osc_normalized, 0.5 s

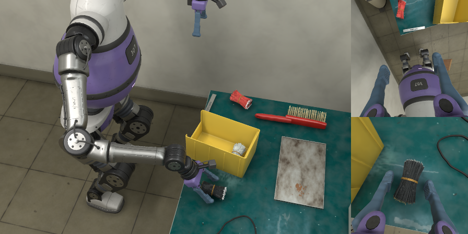R 594 -477 33, 59 10 -80, -2 -99 -14, 72. L 445 -9 382, 0 0 -100, 0 -100 0, 100. Camera 716 -1419 1423, -17 66 -73, 97 24 -1

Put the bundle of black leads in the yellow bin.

[0.008, 0.001, -0.009, 0.003, 0.005, 0.005, 0.43, 0.000, 0.001, 0.000, 0.000, 0.000, 0.000, -1.00]
